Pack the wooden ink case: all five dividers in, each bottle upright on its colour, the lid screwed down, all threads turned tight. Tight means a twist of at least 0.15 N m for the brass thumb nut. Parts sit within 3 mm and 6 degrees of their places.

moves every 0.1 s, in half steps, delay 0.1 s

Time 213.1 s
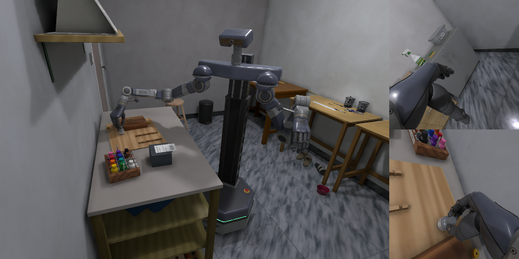C526 R380653568500600500463500407013t516531624i523559625m506560625r490540564l479540557e453617630 L624627469494598481529520594096t515512623i521394624m504394625r487393622l472396602e649648541

R505466494t501513496m500493497r500500497l501501498
R514462475t501514496l501501498
R522464453m500492497r500500497l500500498e490484494
R531470431l500500498
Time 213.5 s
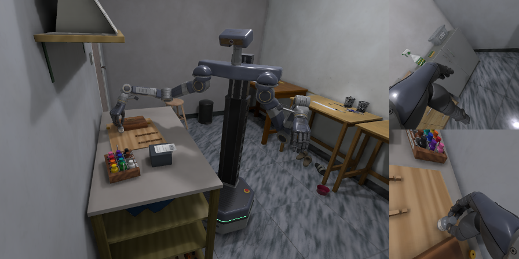C526 R382647565500600500463500407013t516531624i524558625m506560625r490540561l479541555e452614629 L624627470494598480529520594096t515512623i521394624m504394625r487393622l472396602e649647541

R537476418t501515496r500501497l500500498
R543476405t501515495m500492496l500500498
R546474395t501516495i498493497l500501498
R547472390i498492497m500491496r499501499e475480452
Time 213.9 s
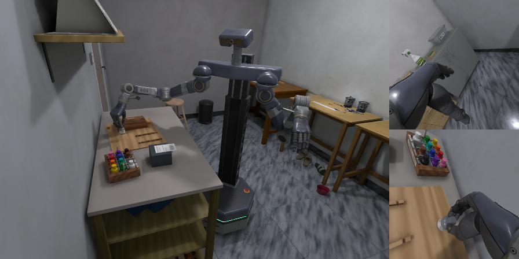C526 R390642545500600501463500407013t516531624i524558625m506560625r490541558l479540552e448613622 L624627469494598481529520594096t515512623i521394624m504394625r487393622l472396602e649647541

R549474392
R549472392t501517495r500501499
R549474389
R549474389t501517494r500501499e482474423
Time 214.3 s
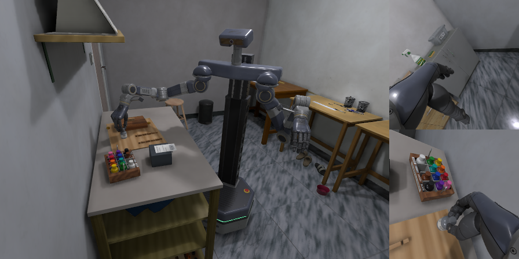C526 R401636521500600501463501407013t516531624i524558625m507560625r490542557l478541551e443609608 L624627469494598481529520594096t515512623i521394624m504394625r487393622l472396602e649647541

R547478390t501518494m499490496r499501499e486470422
R547484390e493474417
R548492393i498491497m499490495e499480412
R545496399e507482416
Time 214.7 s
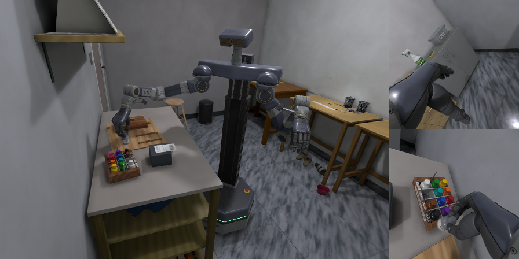C526 R411633497500600501463501407012t516532624i524559625m506560625r490542556l478542551e442603590 L624627469494598481529520594096t515512623i521394624m504394625r487393622l472396602e649648541

R540500411
R534508427
R524520444
R513528469
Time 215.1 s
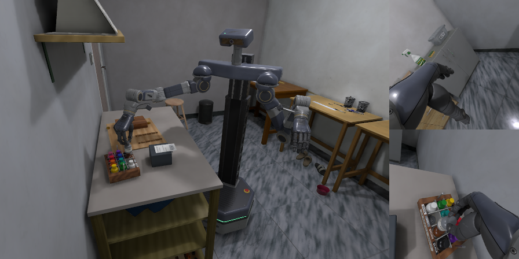C526 R420634478500600501463501407012t516532624i523558625m505560625r489542556l478542551e445601575 L624627469494598481529520594096t515512623i521394624m504394625r487393622l472396602e649647542

R506532490
R502520501
R500506503
hold
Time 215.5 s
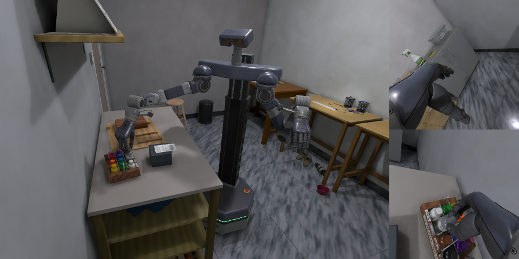C526 R421640475500600501463500407012t516532624i523558625m505560625r489542556l478542551e446603575 L624627469494598481529520594096t515512623i521394624m504394625r487393622l472396602e649647542

hold
hold
Rt500518494
hold
R500498503
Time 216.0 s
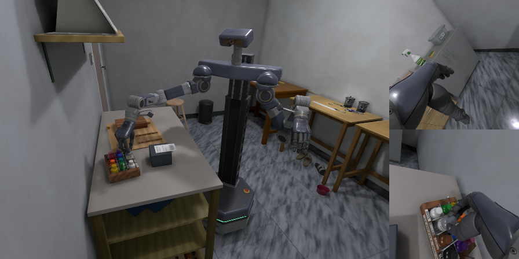C526 R421640475500600501463500407012t515532624i523558625m505560625r489542556l478542551e446603575 L624627469494598481529520594096t515512623i521394624m504394625r487393622l472396602e649647542

hold
hold
R500504503497500500500
R500512503493500499500
R500516503
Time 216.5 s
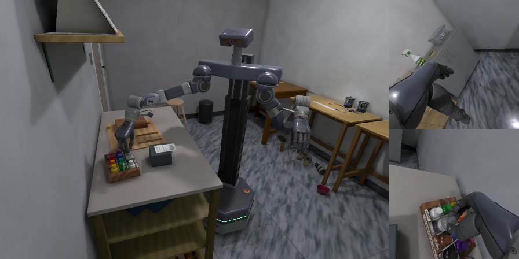C526 R420641475500600499463499407012t515532624i523558625m505560625r489542556l478542551e446605576 L624627469494598481529520594096t515512623i521394624m504394625r487393622l472396602e649647542

R500518503
R500524503
R500530503e502508501
R500532503
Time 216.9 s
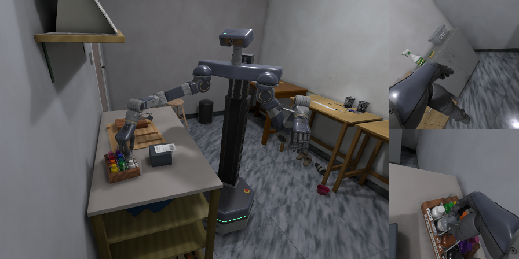C526 R420646475500600497463498407012t515532624i523558625m505560625r489542556l478542551e446608577 L624627469494598481529520594096t515512623i521394624m504394625r487393622l472396602e649647542

R500530503
R502524501
R502514501
R502506501
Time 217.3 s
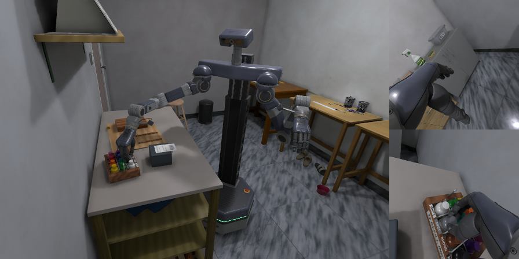C526 R420652475500600498463498407012t515532624i523558625m505560625r489542556l478542551e447610577 L624627469494598481529520594096t515512623i521394624m504394625r487393622l472396602e649647541

hold
hold
hold
R500500503t499509497i499496498m500495498
R500498503t500501500i500499500m500499500
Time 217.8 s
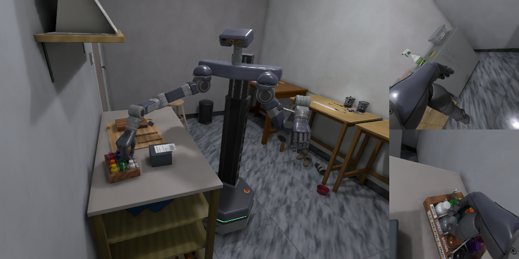C526 R420652475500600497463498407012t515532624i523558625m505560625r489542556l478542551e447610577 L625627469494598481529520594096t515512623i521394624m504394625r487393622l472396602e649647541

Rt500499500i500502500m500501500
Rt500498500i500503500m500503500
Rt500497500i500504500m500504500
Rm500503500
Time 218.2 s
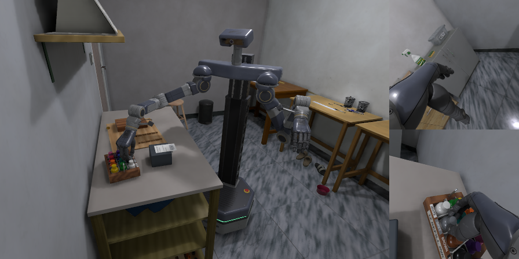C526 R420652475500600498463498407018t515529624i523561625m505562625r489542556l478542551e447610577 L624627469494598481529520594096t515512623i521394624m504394625r487393622l472396602e649647541

Ri500503500m500502500r500500501l500500501
R500486503t501500500i500502500m500501500r500500503l500500503
R500464506t500501500i500502500m501501500r500499503l500499503
R497454521500510500500r500498507l501498505
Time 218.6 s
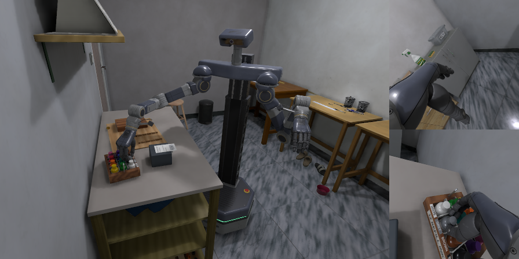C526 R420650476500600498463498407022t515527624i523565625m506565625r490542558l478541553e446609577 L624627469494598481529520594096t515512623i521394624m504394625r487393622l472396602e649647541

R490460545500524500500t500499500i500501500m500501500l500499503
R484476568500536500500t500497500i500503500m500503500r500500504l500500503
R479490585500544500500r500500502l500500502e488502566
R477498599501550498500r500500502
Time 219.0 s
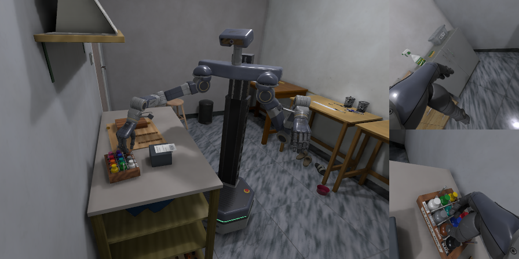C526 R417643489499600497441498419027t515526624i523568625m506568625r490541564l478540558e444609588 L624627469494598481529520594096t515512623i521394624m504394625r487393622l472396602e649648541

R474498610501556498500
R474498615501560498500l501500501
R474498615503560500500
R473498617503560500500e507508556
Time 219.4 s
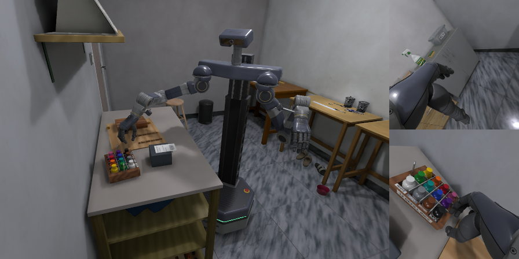C526 R412643510499600498415498447028t515525624i523568625m506568625r490540566l478540559e444612603 L624627469494598481529520594096t515512623i521394624m504394625r487393622l472396602e649647541

R473500617501560498500l500499501e509506553
R473500617501562498500e510506546
R471500615501562498500e511506542
R471500615501560498500e513506540
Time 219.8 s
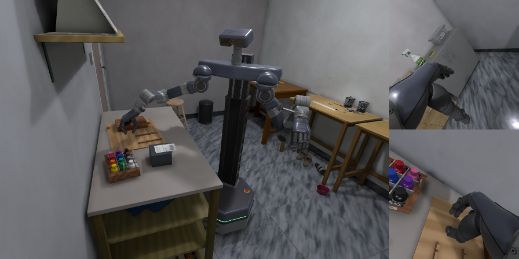C526 R405643535499600499400499490028t515525624i523568625m506568625r490540566l478539560e446614615 L624627469494598481529520594096t515512623i521394624m504394625r487393622l472396602e649647541

R473498617501560498500e513506537
R473498617501560498500e514506533
R473498617501560498500e513504530
R473500617501560498500e512502526
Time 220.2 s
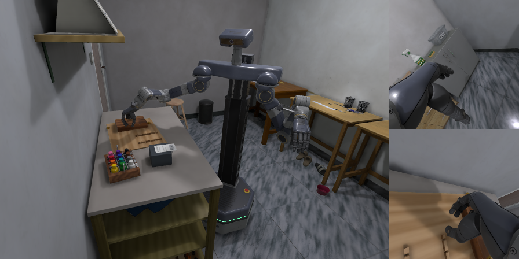C526 R399643560499600499406499535028t515525624i523568625m506568625r490540566l478539560e450615623 L624627469494598481529520594096t515512623i521394624m504394625r487393622l472396602e649647541

R473500617501560498500e510500525
R474498612501560498500e507496522
R476496607501556498500e506494518
R478498595501550498500e505496515
